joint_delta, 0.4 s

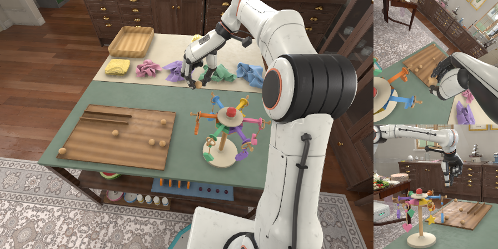R joints -15 31 69 3 105 -133, 595 272 1109, -2 -2 -100, -35 94 -1, 20, tips 21 48 176, 34 91 178, 9 86 177, -14 62 80, -31 59 72. Torso joints 523. Base. Camera 15 176 1587, 60 15 -79, 25 -97 0

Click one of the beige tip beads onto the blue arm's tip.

R555520482476551388485t503512497i498489497m500499500r500500500l501500500 B500500500
